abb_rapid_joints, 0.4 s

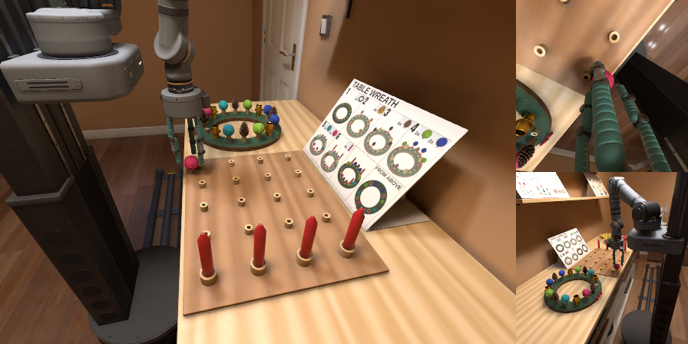R joints -86 126 54 135 3 -10 -26, 265 -4 74, 0 0 -100, -20 -98 0, 60. Torso joints 886. Base. Camera 309 -669 457, 20 80 -56, 97 -23 3
MoveAbsJ [-86.1,125.6,53.7,135.2,3.2,-10.4,-25.9], vmax, fine, tool0;
g_MoveTo 60.1;
Set_torso [886.4];
Set_base [0.0,0.0,0.0];

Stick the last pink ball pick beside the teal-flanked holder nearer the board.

MoveAbsJ [-86.3,126.0,58.2,133.2,4.0,-13.6,-25.1], vmax, fine, tool0;
Set_base [0.0,0.2,0.0];
